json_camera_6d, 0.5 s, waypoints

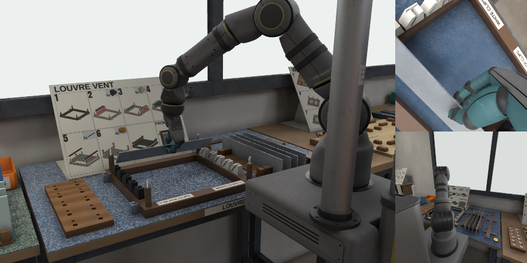R -84 45 1091, -39 58 72, 39 81 -44, 0, tips 12 33 104, 19 44 105, 5 44 104. Base. Camera 421, -1 -96 -26
{"arm": {"position": [-0.084, 0.045, 1.091], "rotation": [0.836, -0.103, 0.539, 0.386, 0.808, -0.445], "gripper": 0.000, "thumb": [0.012, 0.033, 0.104], "index": [0.019, 0.044, 0.105], "middle": [0.005, 0.044, 0.104]}, "base": [0.000, 0.000, 0.000]}

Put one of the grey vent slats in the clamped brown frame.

{"arm": {"position": [-0.087, 0.057, 1.099], "rotation": [0.831, -0.098, 0.547, 0.384, 0.812, -0.438], "gripper": 0.001, "thumb": [0.011, 0.043, 0.100], "index": [0.018, 0.040, 0.103], "middle": [0.004, 0.040, 0.102]}, "base": [0.000, 0.000, 0.000]}
